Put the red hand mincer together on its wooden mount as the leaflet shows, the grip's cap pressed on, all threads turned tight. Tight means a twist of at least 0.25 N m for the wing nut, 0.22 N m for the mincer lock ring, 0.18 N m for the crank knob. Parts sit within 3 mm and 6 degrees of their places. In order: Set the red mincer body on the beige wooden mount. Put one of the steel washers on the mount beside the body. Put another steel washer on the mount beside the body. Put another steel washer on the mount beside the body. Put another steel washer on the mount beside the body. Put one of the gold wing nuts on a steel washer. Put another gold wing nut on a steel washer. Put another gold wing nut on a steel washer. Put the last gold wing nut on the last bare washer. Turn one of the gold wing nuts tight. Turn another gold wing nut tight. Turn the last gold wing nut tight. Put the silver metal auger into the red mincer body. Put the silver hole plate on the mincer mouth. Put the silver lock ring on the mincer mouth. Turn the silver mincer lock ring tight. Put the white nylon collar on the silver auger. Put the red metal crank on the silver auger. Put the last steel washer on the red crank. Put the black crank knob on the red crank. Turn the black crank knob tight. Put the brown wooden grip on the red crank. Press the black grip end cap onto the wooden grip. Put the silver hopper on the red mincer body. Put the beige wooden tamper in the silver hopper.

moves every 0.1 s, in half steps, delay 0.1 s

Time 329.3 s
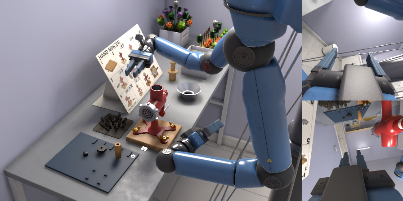C534 R477673550462521410592500461026e561659552 L555689481571500570537415463094e585668410

B512505500
B506502500
hold
hold
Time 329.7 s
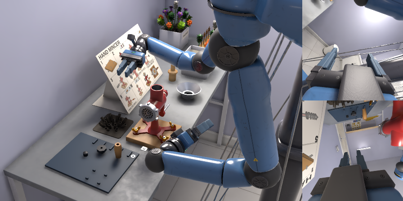C534 R470673550462521410592500462026e555659552 L548689481571500570537415463094e578668410

hold
hold
hold
hold
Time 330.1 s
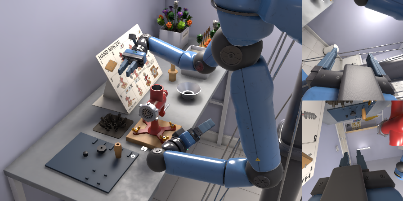C534 R471673550462521410592501461026e555659552 L549689482571500571537415463094e578668410

hold
hold
hold
R501500494503496507500
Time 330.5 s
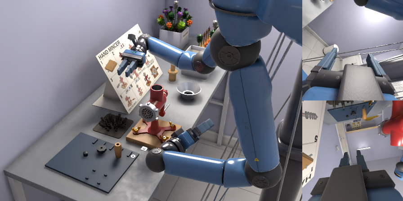C534 R471673550462521410592500461026e555659552 L549689482571500571537415463094e578668410

R498502488508492513500
R496506477512484526500
R495508467518478537500
R494508461521474546500
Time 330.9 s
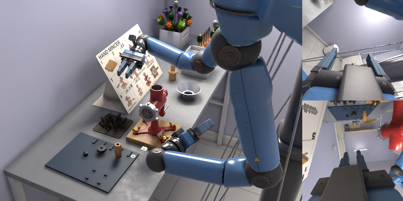C534 R471673547466522409594513468026e554658552 L549689482571500571537415463094e578668410

R497508459520470550500
R497508459520468550500
R497510459518468550500
R497510459518468550500
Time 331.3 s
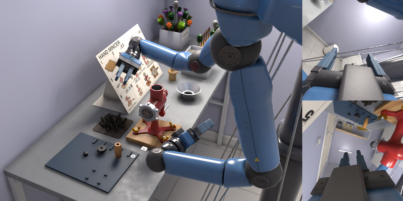C534 R469676537479527406584554497026e548656549 L549689482571500571537415463094e578668410

R499510459518468550500
R499510459518468552500
R497510459518468552500
R496510461518468552500
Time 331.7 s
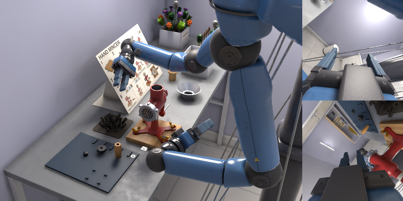C534 R469678528491534406555580524026e545655546 L549689482571500571537415463094e578668410

R498512461516468549500
R498512461516466549500
R498510461516464549500
R500510462514464549500
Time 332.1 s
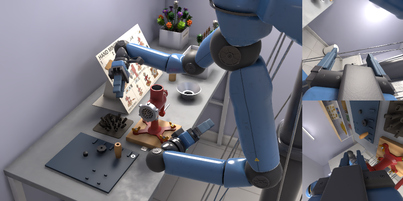C534 R468681519500544410512589544026e542655541 L549689482571500571537415463094e578668410

R500512462512464549500
R500514464512462549500
R502512464512460547500
R504512464513458545500
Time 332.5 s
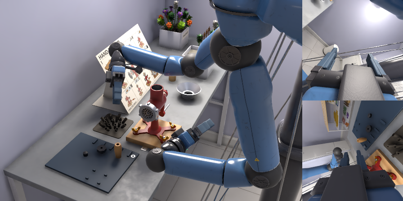C534 R468683512506553415472582549026e541655538 L549689482571500571537415463094e578668410

R506516464511458544500
R506516463509456542500
R508516463510454540500
R508518465511454540500
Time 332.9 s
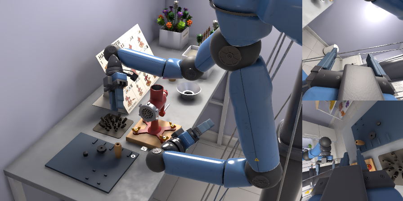C534 R469687504513563423432562539026e540655532 L549689482571500571537415463094e578668410

R510520467510452538500
R510520467510450536500
R510520467510450536500
R512520465512450535500
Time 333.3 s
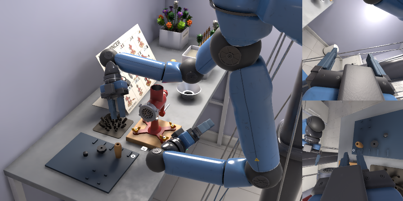C534 R472692495520575437406532508026e539656525 L549689482571500571537415463094e578668410

R514522466513448533500
R515524468513448531500
R515526468513448531500
R517530470513446529500
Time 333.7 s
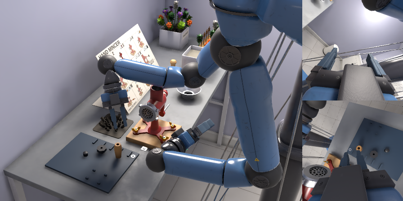C534 R475697488522586453405509471026e541657518 L549689482571500571537415463094e578668410

R521534473514446527500
R524536476514446527500
R525536482514446525500
R530542491517448521500
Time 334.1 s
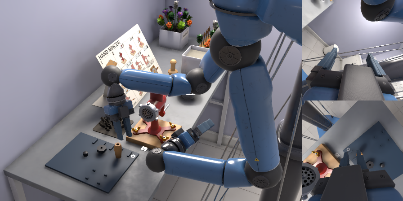C534 R479705482519594472424496435026e547660512 L549689482571500571537415463094e578668410

R532546501519452517500
R527540507516462513500
R521528506513470508500
R512516504509482506500
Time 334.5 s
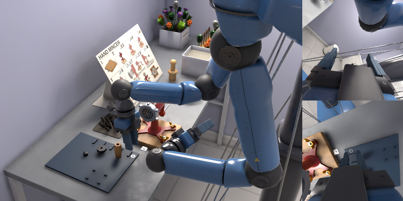C534 R486714482514599490450498413026e554664510 L549689482571500571537415463094e578668410

R504508503504492503500
hold
R502500500500500500500
hold
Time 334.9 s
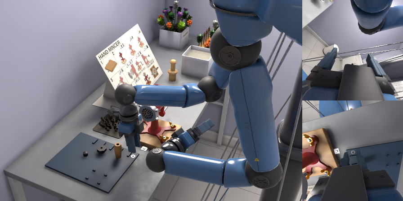C534 R487715483513599494456500410026e555664509 L549689482571500571537415463094e578668410

hold
hold
R502510498
R504522499
R504532499
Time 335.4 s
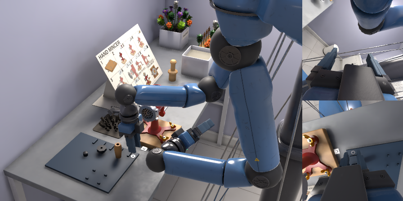C534 R487716482512599494456500410026e556665509 L549689482571500571537415463094e578668410

R502536498
R502532500
R500524500
R500516500
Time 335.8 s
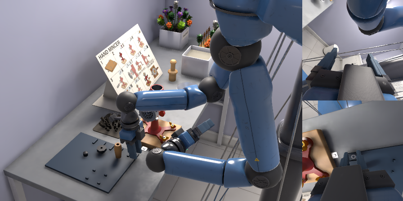C534 R488724482513599494456500410026e556665510 L549689482571500571537415463094e578668410

R500510500
hold
hold
hold
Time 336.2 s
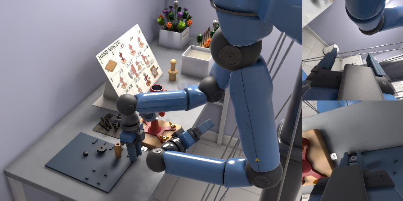C534 R488725482512599494456500410026e556665510 L549689482571500571537415463094e578667410

R500506500500500500474
hold
hold
hold
hold
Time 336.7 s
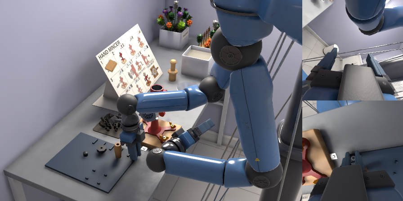C534 R488725482512599494456500410014e557665510 L549689482571500571537415463094e578668410

hold
hold
hold
R502490500
R502472500498502498500
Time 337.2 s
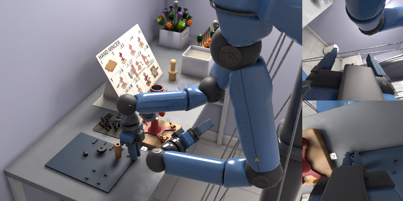C534 R487725482512599494456500410014e556665510 L549689482571500571537415463094e578668410

R496450497495510495500
R492446497493514495500
R496472497
R500494500
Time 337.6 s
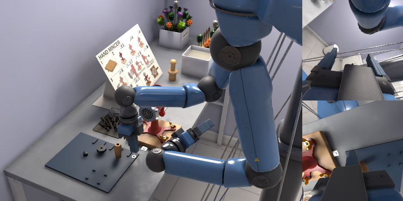C534 R487716482514598489450498413000e555664510 L549689482571500571537415463094e578668410

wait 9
R500500500500500500540
hold
hold
hold
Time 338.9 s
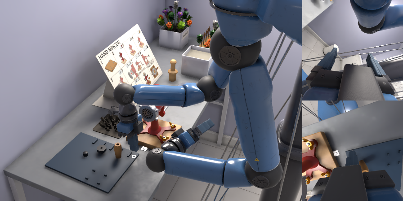C534 R487716482514598489450498413009e555664510 L549689482571500571537415463094e578668410

hold
hold
hold
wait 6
R502500498502508500486
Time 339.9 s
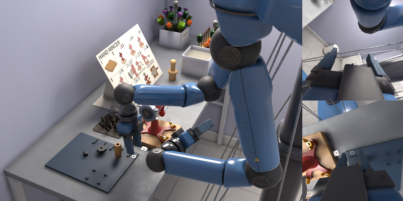C534 R487716482514598489450498413040e555664510 L549689482571500571537415463094e578668410

R504498499504516503500
R504498499504522503500
R504498499504524503500
R504498499504518503500
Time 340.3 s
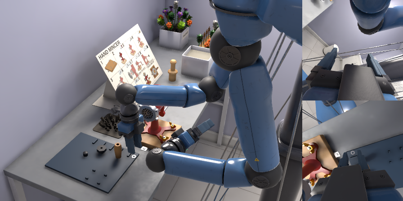C534 R487716482512599490441499419026e556665510 L549689482571500571537415463094e578668410

R502498498502510500500
hold
hold
hold
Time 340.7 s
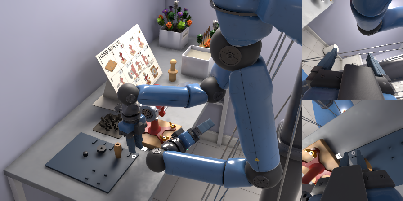C534 R488715481511599491434500425026e558665510 L549689482571500571537415463094e578668410

R500500500
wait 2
R500510500
R500522500
R500532500
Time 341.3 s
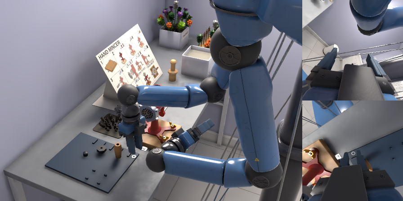C534 R488717481511599491434500425026e557665510 L549689482571500571537415463094e578668410

R500536500
R500532500
R500522500
R500514500
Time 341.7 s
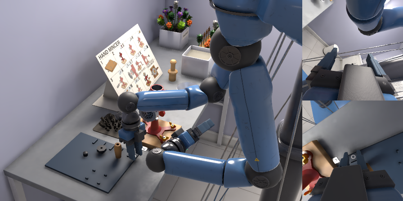C534 R487724481511599491434500425026e558665510 L549689482571500571537415463094e578668410

R500510500
hold
hold
hold
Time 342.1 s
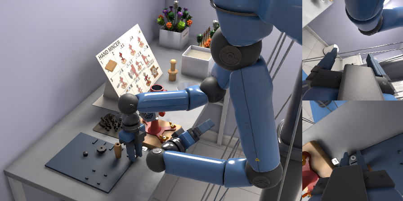C534 R487725481510599491434500425026e558665510 L549689482571500571537415463094e578667410

R500504500500500500474
hold
hold
hold
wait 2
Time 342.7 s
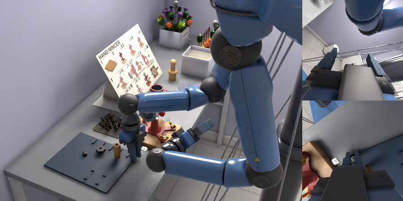C534 R487725481510599491434500425014e558665510 L549689482571500571537415463094e578668410

hold
R502504500
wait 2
R502490500
R500470500498502498500
R491444492495510495500
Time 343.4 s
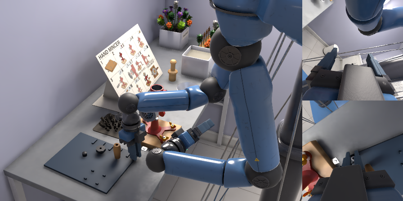C534 R487723481511599490433500425014e558666510 L549689482571500571537415463094e578668410

R480428485488518488500
R465426478481530479500
R455432478474540471500
R456444497471544467500
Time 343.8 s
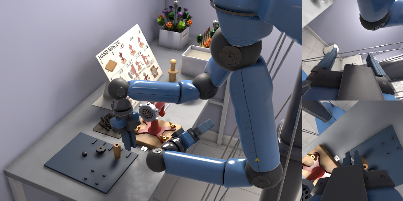C534 R481707477521594474419502442014e546659510 L549689481571500571537415463094e578668410

R462458520471544467500
R470464536473546467500
R476466547473546467500
R483470554471546469500
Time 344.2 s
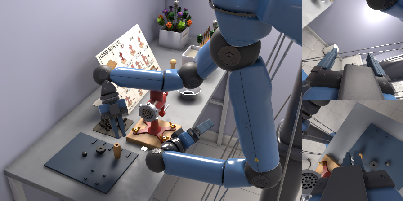C534 R474699482529581449406513468014e537654516 L549689482571500571537415463094e578668410

R488476559471546469500
R497480564473546469500
R507484570473546469500
R516488576471546467500
